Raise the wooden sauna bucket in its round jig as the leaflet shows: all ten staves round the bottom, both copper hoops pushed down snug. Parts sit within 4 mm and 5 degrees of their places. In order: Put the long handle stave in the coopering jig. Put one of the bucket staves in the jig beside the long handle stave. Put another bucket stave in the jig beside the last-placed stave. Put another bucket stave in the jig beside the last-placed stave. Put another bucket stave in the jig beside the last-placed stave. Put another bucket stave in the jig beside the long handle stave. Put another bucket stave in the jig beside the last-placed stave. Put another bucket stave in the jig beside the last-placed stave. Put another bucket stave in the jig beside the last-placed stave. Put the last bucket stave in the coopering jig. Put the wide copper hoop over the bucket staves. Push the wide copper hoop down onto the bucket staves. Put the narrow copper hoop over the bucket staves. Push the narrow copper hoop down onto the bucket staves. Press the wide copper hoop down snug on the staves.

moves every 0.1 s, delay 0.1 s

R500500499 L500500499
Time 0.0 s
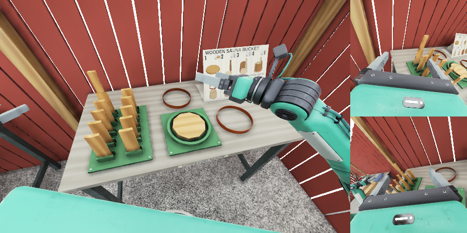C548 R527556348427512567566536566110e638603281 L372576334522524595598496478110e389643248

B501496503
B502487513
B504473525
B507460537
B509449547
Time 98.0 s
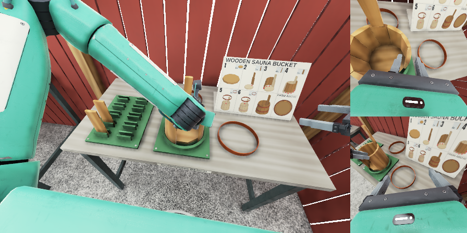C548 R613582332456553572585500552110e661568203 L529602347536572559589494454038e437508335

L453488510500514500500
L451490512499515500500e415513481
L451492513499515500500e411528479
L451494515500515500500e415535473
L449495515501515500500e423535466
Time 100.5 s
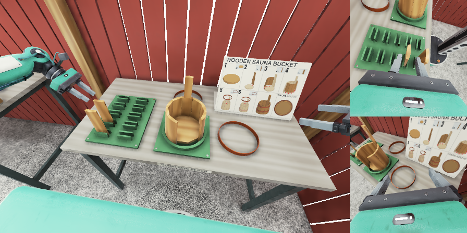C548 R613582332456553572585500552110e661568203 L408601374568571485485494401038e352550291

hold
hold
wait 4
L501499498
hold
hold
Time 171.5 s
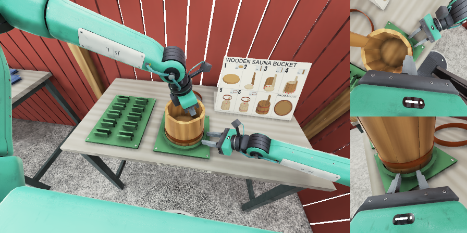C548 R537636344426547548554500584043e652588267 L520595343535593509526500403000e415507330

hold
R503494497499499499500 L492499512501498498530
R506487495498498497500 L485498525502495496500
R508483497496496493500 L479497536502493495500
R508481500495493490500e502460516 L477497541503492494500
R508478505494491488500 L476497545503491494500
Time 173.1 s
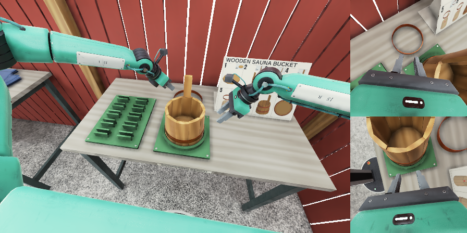C548 R548607352456589509520500598043e645552289 L497606401547579540562503421030e397529333

R503492502500498496500 L503536537506491495500
L502536535506491496500
L502534534506491496500
L505531530506492496500e517535511
L508526525505494497500e519531510
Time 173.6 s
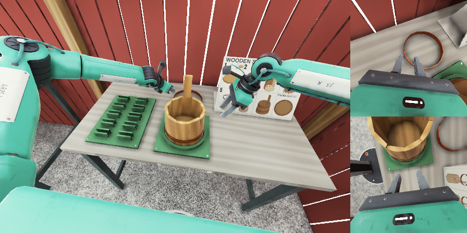C548 R550602354463593506515500599043e642548291 L498625420545570555574505433030e406545340

L508515515e514519506
R500500499 L505506506e506510502
Le503503501
hold
L500500499
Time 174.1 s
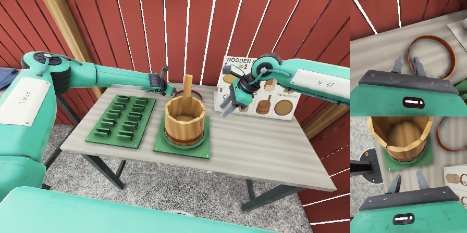C548 R550602354463593506515500599043e642548291 L500633428544567560577506437030e411553343

hold
L500501500
L504506505
L507513510
L510517513
L509516513
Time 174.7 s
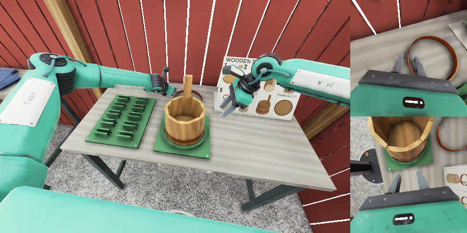C548 R550602354463593506515500599043e642548291 L502635430544567560577506437030e414555344

L508513511
L506511509
L506509508e512513502
Re499497501 L505507507e508515501
L503505503e505509500
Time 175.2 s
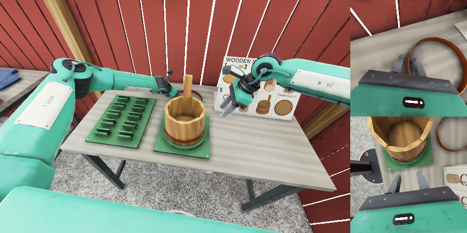C548 R550602354463593506515500599043e642548291 L506642436544567560577506437030e423560346

hold
hold
hold
L499499499500500500470
hold
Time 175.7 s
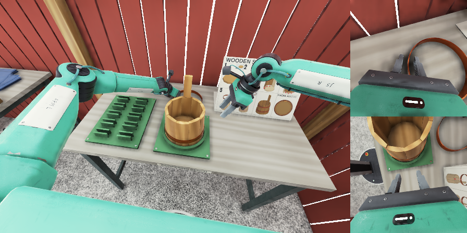C548 R550602354463593506515500599043e642547291 L507644437544567560577506437030e424563346

hold
hold
L500498499
L500488499
L500476499
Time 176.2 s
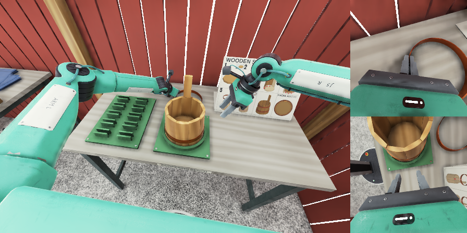C548 R550602354463593506515500599043e642547291 L506643437544567560577506437002e424563346

L499466497
L497462494
L495456492e485472496
L493451491e485468495
L492447491e483466492
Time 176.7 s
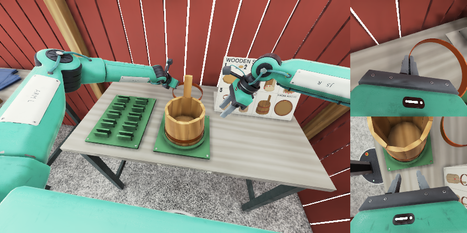C548 R550602354463593506515500599043e642547291 L505625436543567560577506437002e419553345

L490446491
L489446493
L489445494
L488446495500499499500
L489446494e487476489
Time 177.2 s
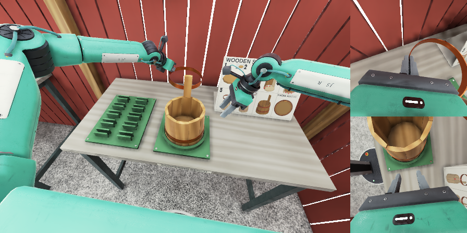C548 R550602354463593506515500599043e642547291 L500596432544567560577506437002e409537340

L488447492
L489447488
L490452478
L494458468
L498471457e481478481
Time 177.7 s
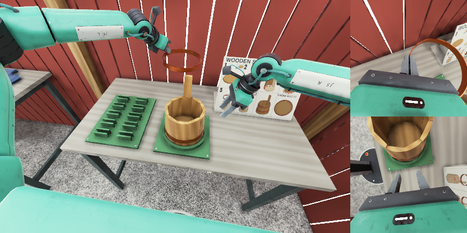C548 R550602354463593506515500599043e642547291 L494570425543567561578506437002e401525333

L501485449e481482481
L504499445e483486483
L506507445e486491486
L507512445e488495489
L507515446e490498492
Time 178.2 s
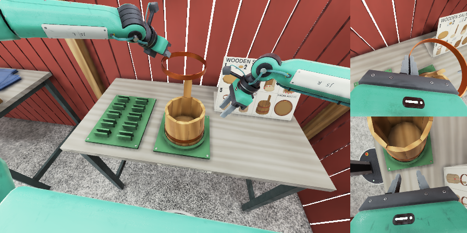C548 R550602354463593506515500599043e642547291 L496566400543566561578507438002e391516323

L506518451e492501495
L505522458e496505499
L503528472e498510504
L501532485e500515508
L499535493e501519510
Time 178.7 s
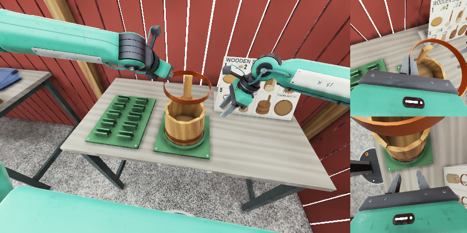C548 R550602354463593506515500599043e642548292 L498577380543567561578507438002e387517321

L499535494e501521510
L499534493e500520509
L499532493
L499522495
L500510497499501499500
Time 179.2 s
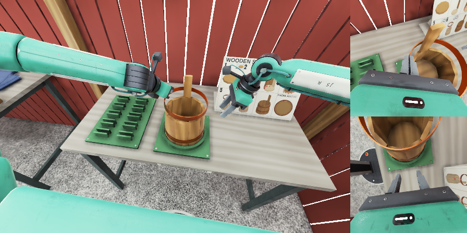C548 R550602354463593506515500599043e642547291 L498595377543567561578507438002e388527326

L500502498
hold
hold
L499501498499499498500
L499503496498499497500
L498505496498500497500
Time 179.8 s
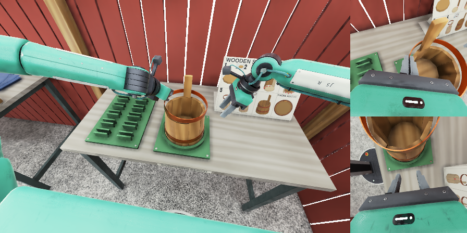C548 R550602354463593506515500599043e642547291 L498597377544567560578505437002e387529327

L498505496498501498500
L499504497498500498500
L500504498
L500504499
L500505499
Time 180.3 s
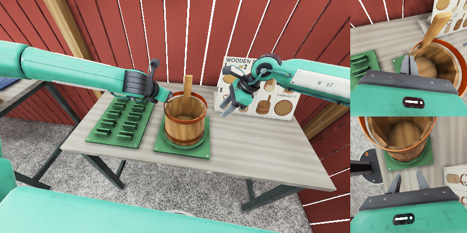C548 R550602354463593506515500599043e642547291 L497599375546567558578501437002e385532327

L500504499
L500504499e502500501
hold
hold
hold
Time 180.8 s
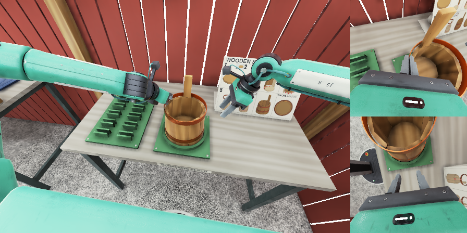C548 R550602354463593506515500599043e642547292 L497601376546567558578501437002e386533327

R496498500 L500502499500500501540
R494495501 L499500499500500501540
R492493501 L497491495500500500534
R492493501 L494482492499501500500
R492492500 L495483490497507502500
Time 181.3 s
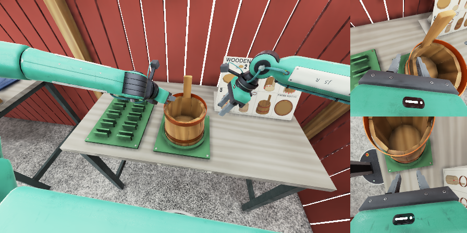C548 R548600354463593506515500599043e641547293 L496599374546567558578501437044e385532326

R492491499 L498490491496514504500e496476488
R492491500 L499494493495518505500e498479490
R491492501 L498494494495518506500e496491493
R490493502 L496495493495518506500e495498495
R489494502 L495497492495518506500e497500497
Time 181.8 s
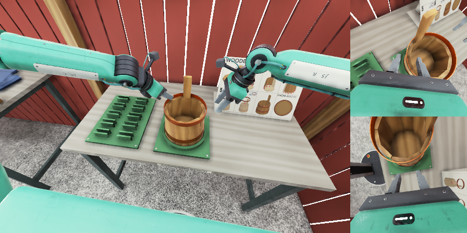C548 R543595355463593506515500599043e638544296 L494594371553576537556501417044e382524320

R489496502 L495497493496519506500
R490498502 L494497494496519507500
R491501502 L493499494497519508500
R492504502 L494499492498518508500
R494507501 L494501491498518508500
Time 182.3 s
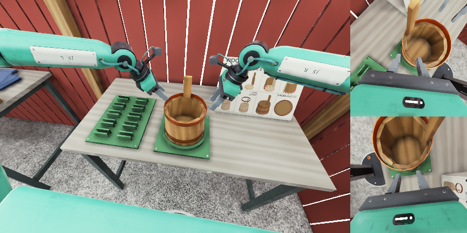C548 R538595357463593506515500599043e635543299 L492593368552584516529501404044e381526320

R496507500 L494501490498518508500
R498505499 L495504491499518508500
R499503499 L498506492499518508500
L499508495500518508500
R500501499 L500508496500517507500
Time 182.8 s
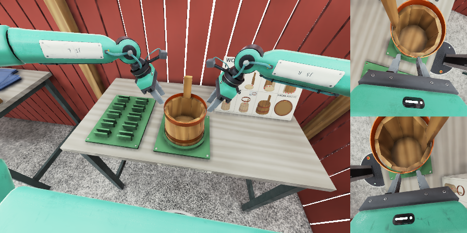C548 R537597357463593506515500599043e633545301 L490595364542591499497500400044e383528324

R499501499 L501507497500510504500
L502505498500504502500e507498504
L501503499
hold
hold
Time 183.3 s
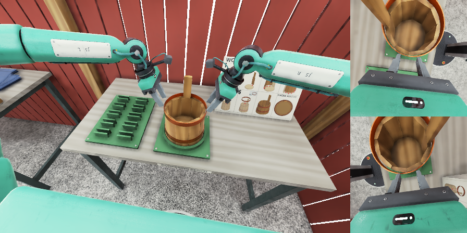C548 R536598357463593506515500599043e633545301 L490597363537593494484499401044e387528327

hold
R498504496 L501506498
R495507494 L502511497
R496509495 L502513497
R498508498 L501510498
R500509499 L500509499
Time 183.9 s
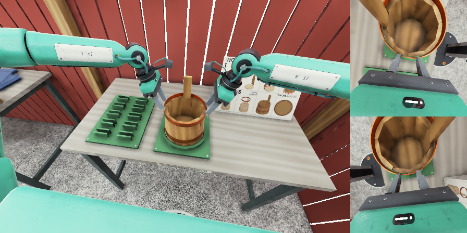C548 R535600356463593506516500599043e633546301 L491602363537593494484500401044e388530328

R500511499 L500510499
R500510499 L500510499
R500508499 L500508498500500500500
L500504498
L500503499
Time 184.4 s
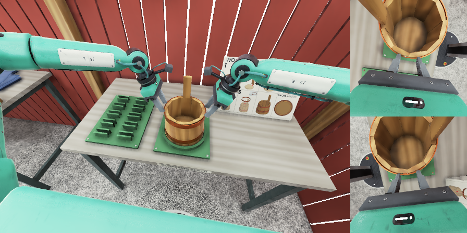C548 R535604356463593506516500599044e633548301 L491605363537593494485500401044e388532328

hold
hold
R500505498 L500504499
R501508497 L499507498
R501510497e500501500 L500510498
R501511498 L501514497
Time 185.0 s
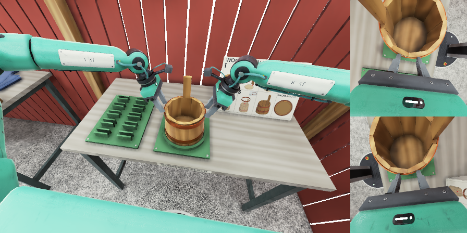C548 R535606356463593506516499599044e633548302 L490606363538592494485500401044e387532328

R500509498 L502516497
R501508498 L502517497
R500507498
L501517497
hold
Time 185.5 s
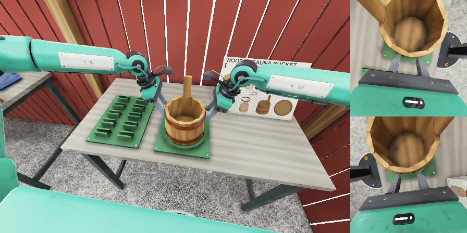C548 R536608356463593507516499599044e634549301 L491608363538592495485501401044e388533329

hold
R501499498 L499492499500500499500e498496498
R502497498 L496482501499500497500e493495494
R504495498 L499474505499500494500
R504494498 L504469509498500492500
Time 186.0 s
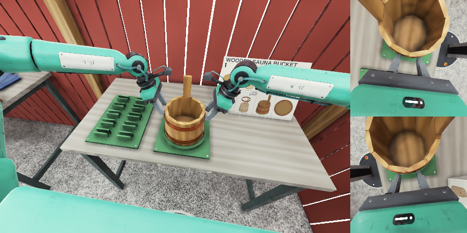C548 R536608355463593506515500599043e634549301 L490607363539592494485500401044e387533327

R506496499 L510465514498500490500
R508498499 L514460519498500488500
R510499498 L516458523498500486500e506503505
R509499497 L518458525497500486500
R509498498 L523462524497500486500
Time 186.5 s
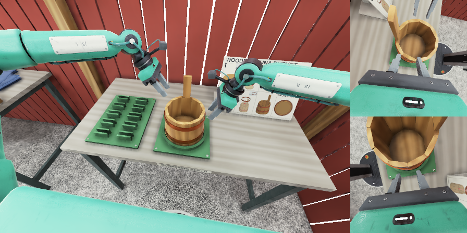C548 R540606354463593506515500599043e637548298 L496585373558581490484499401044e387534328

R509498498 L527469521498500488500
R509499498 L529483514498500490500
R509499497 L527495507499500492500
R509499497 L518503502
R508499497 L508503500
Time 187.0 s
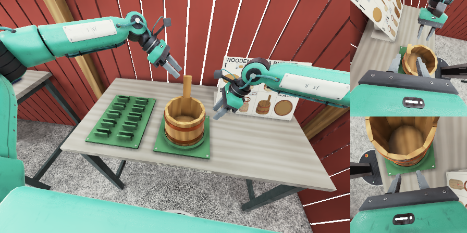C548 R544606354463593506515500599043e639548295 L508575381570570487484498401044e393537333

R505499498
hold
R500500499
hold
L501502498
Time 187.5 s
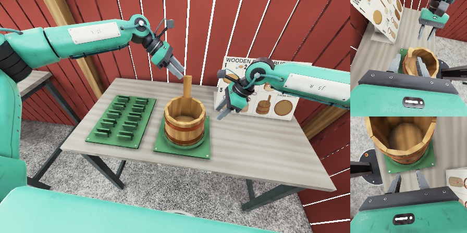C548 R547605353463593506515500599043e641549293 L510576381571569487484498401044e395538334

L509508496
L516515495e509502505
L519518494e512504507
L518517494e513503507
L514514495
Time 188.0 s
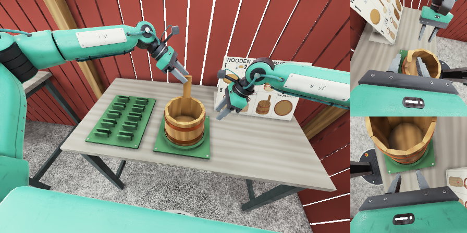C548 R547605353463593506515500599043e641549293 L516581379571569487484498401044e398539336

L510509497
L505505498
hold
L500500499
hold
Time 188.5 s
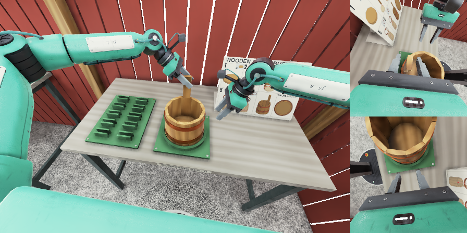C548 R547605353463593506515500599043e641549294 L520585378571569487484498401044e401540338

L500499499500500499460
L500500499500500499460
L499500499500500500460
L500499499500500500477
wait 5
L501499497501500501500
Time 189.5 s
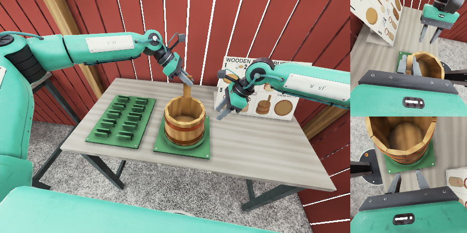C548 R547605353463593506515500599043e641549293 L520585378572568487484498401013e401540337

L503500496501500502500
L504500496502500502500
L504501496502500502500
L505501495502500503500
L505501495
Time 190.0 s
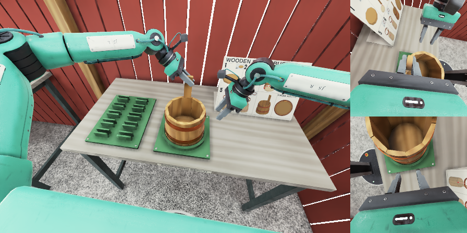C548 R547605353463593506515500599043e641549293 L522585378570570489485500401013e402539338

L504501496
hold
hold
R497510495501505502500
R494520491502510504500
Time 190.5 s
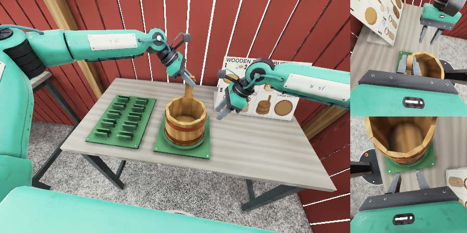C548 R547605353463593506515500599043e641549293 L523585377569572490485501401013e403537338

R493525488502512505500
R493524488502512505500
R493525488502512505500e505510494
R493524489502511505500
R493521490501510505500
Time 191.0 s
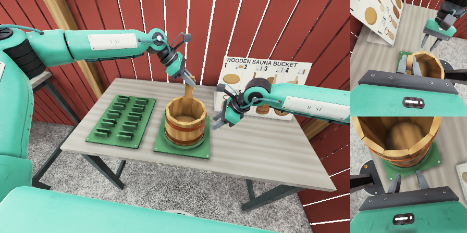C548 R543617348458589516535499594043e644554290 L523585377569572490485501401013e403537338

R493519491501509504500
R495517494502507503500
R495514495502506503500
R495513497502505503500
R495512497502504502500
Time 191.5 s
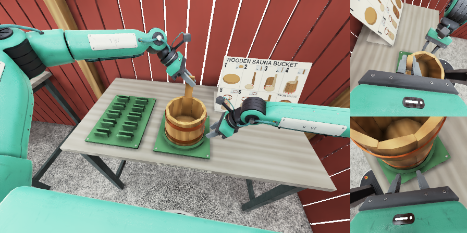C548 R540627345455586525548500588043e645560288 L523585377569572490485501401013e403537338

R495513497501504502500
R495512497501504502500e498507502
R495512497502504502500
R495512497502504502500
R495510498501503502500
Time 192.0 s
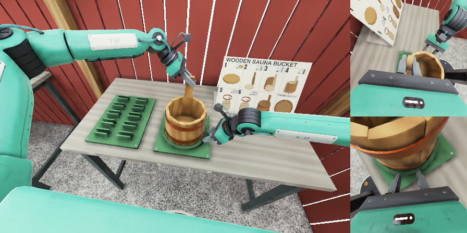C548 R537633344454583531555500584043e645565289 L523585377569572490485501401013e404537338

R496507499
R498504500
R498504500
hold
hold
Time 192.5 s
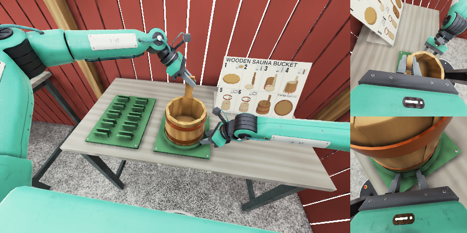C548 R536637344453582533557500582043e644568290 L523585377569572490485501401013e404537338

hold
R499500500
R497501501
R496501501
R495501502
R494500503502501502500
R493500504504501505500
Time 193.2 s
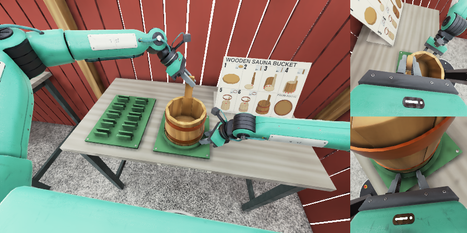C548 R535637344453582532557500582043e643568291 L522585377568572490485501401013e403537338

R492500504507501510500 L501501498
R492499504510501514500
R492498504512501517500
R492498505513500517500
R491497505513500517500
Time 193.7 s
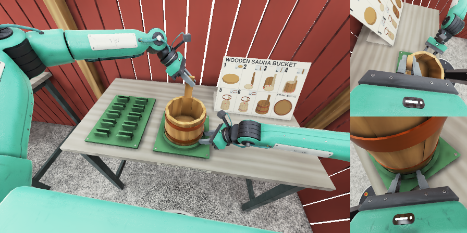C548 R534636345441570541557500582043e647575283 L522585377568572490485501401013e403537338

R490496505512501517500
R490497506508501512500
R490497506
hold
hold
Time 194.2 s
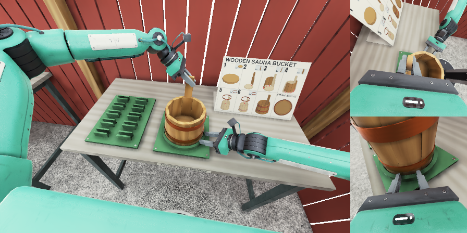C548 R534636345429551549557501582043e651584273 L522585377568573490485501401013e403537338

R492498504e497505503
R495498502
R498498500
R501499498
R502500497 L500501498500500500500
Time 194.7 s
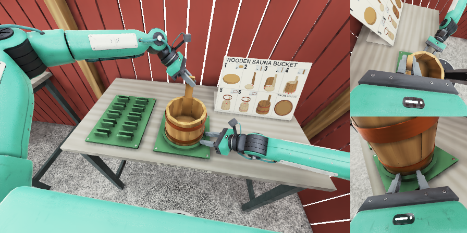C548 R535635344429550550557500582043e651583272 L523585377569572490485501401013e404537338

hold
L500500498
hold
hold
hold
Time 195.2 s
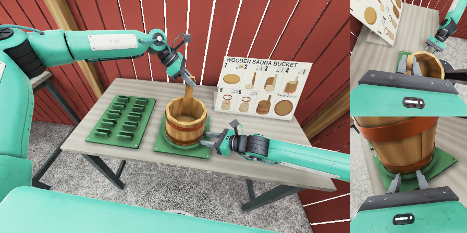C548 R536635344428549550557500582043e652584270 L523585377569572490485501401013e403537338

R500501500496500494500
R500502500492500488500
R499502499490500484500
R500503498489500484500e487472531
R500503499489500484500
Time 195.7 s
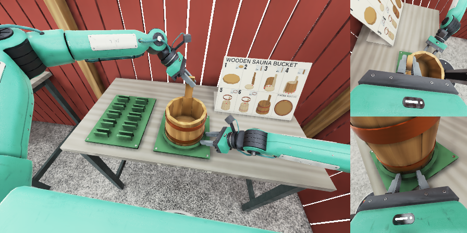C548 R536636344436562545558500582043e650577278 L523585377569572490485501401013e404537338

R500502501489500484500
R499502500489499484500
R498502500490499486500
R499502499494500491500
hold
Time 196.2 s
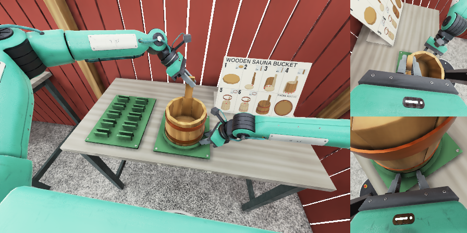C548 R535637344456585530557500582044e642565293 L523586377569572490485501401013e404537338

hold
R498500500500500500500
R498500501
R497499502501500501500
R497500502
